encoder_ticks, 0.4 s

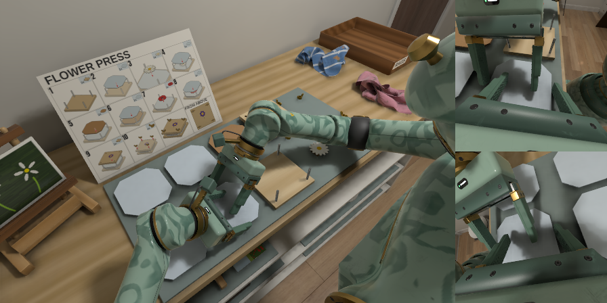R joints 70 11 -58 98 -135 91 -40, 486 105 36, -6 66 -75, 99 -6 -13, 90. L joints 49 55 -42 125 -104 69 -68, 442 109 35, 5 -80 -60, -99 5 -14, 90. Torso joints 184. Base. Camera 173 319 595, 55 -41 -73, -63 -78 -3
2846,2169,1386,3161,512,3087,1589,90,2604,2679,1566,3468,865,2828,1278,90,184,0,0,2048

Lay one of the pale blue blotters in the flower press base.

2886,2176,1401,3185,534,3124,1609,89,2655,2671,1577,3490,862,2863,1328,89,184,0,0,2048
